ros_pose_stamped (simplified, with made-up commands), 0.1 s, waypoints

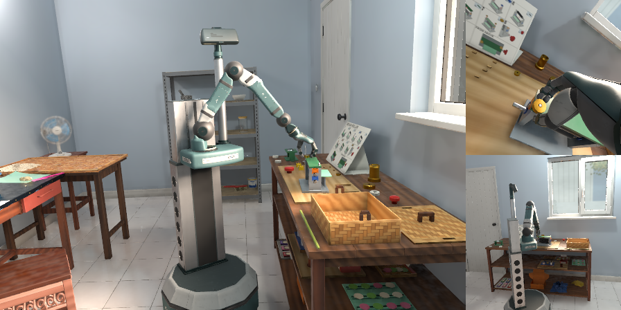R 302 488 162, -13 13 -98, 68 74 1, 31, tips 10 24 123, 25 68 125, 7 72 124. Base. Camera 1685 -709 543, -86 46 -20, 48 87 -5
pose: {position: {x: 0.3023, y: 0.4875, z: 0.1618}, orientation: {x: -0.361, y: -0.928, z: -0.036, w: 0.084}}
gripper: {position: 0.0306}
thumb: {thumb_x: 0.0099, thumb_y: 0.0241, thumb_z: 0.1233}
index: {index_x: 0.0251, index_y: 0.0677, index_z: 0.1245}
middle: {middle_x: 0.0069, middle_y: 0.0717, middle_z: 0.1239}
base: {forward: 0.0000, left: 0.0000, turn_left: 0.000}

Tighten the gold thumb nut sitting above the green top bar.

pose: {position: {x: 0.3021, y: 0.4873, z: 0.1612}, orientation: {x: -0.301, y: -0.953, z: -0.016, w: 0.043}}
gripper: {position: 0.0422}
thumb: {thumb_x: 0.0135, thumb_y: 0.0190, thumb_z: 0.1236}
index: {index_x: 0.0242, index_y: 0.0738, index_z: 0.1249}
middle: {middle_x: 0.0069, middle_y: 0.0796, middle_z: 0.1248}
base: {forward: -0.0001, left: 0.0000, turn_left: 0.001}
